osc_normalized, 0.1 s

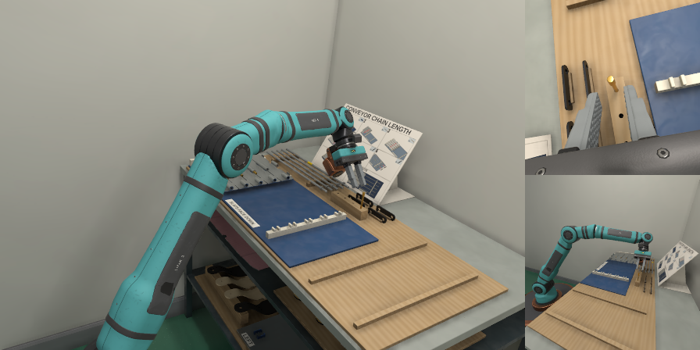R 788 466 124, 25 -59 -77, -92 -39 0, 26. Camera 266 -774 705, 14 90 -40, 99 -13 7

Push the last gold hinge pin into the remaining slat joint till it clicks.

[0.013, -0.030, -0.040, 0.000, 0.000, 0.000, 0.53]
